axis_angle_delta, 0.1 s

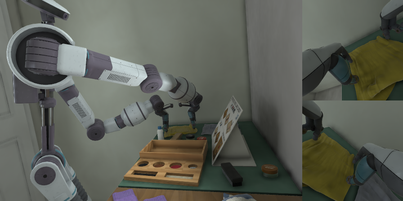R 862 196 37, 2 0 -100, 47 88 1, 37, tips 21 18 153, 21 97 155, 9 54 93. L 689 289 32, 5 -3 -100, -52 -85 0, 37, tips 21 -19 153, 21 -97 155, 9 -54 93. Base. Camera 72 -1059 475, 36 92 -15, 92 -38 -13

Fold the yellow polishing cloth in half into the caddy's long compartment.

right position: -0.3 -0.1 -1.4; rotation: -0.08 0.07 0.99 1.0; gripper: 3.7; thumb: 0.0 0.0 0.1; index: 0.0 0.0 0.0; middle: 0.0 0.0 0.0
left position: -0.4 -0.1 -1.1; rotation: -0.19 0.01 0.98 0.9; gripper: 3.6; thumb: 0.0 0.0 0.0; index: 0.0 0.0 0.0; middle: 0.0 0.0 0.0
